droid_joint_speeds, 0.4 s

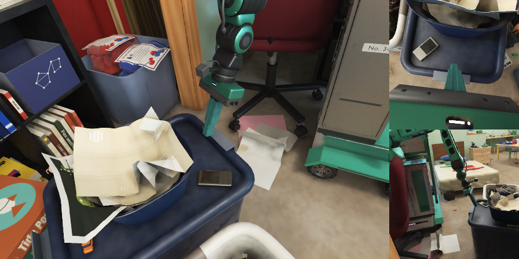R joints -67 73 -16 92 -13 -7 5, 627 537 439, 19 34 -92, 88 -48 0, 0. Camera 358 975 940, 43 -59 -69, -87 -48 -13

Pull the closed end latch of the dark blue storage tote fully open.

[0.02, 0.12, 0.03, -0.10, 0.02, 0.00, 0.00, 1.00]
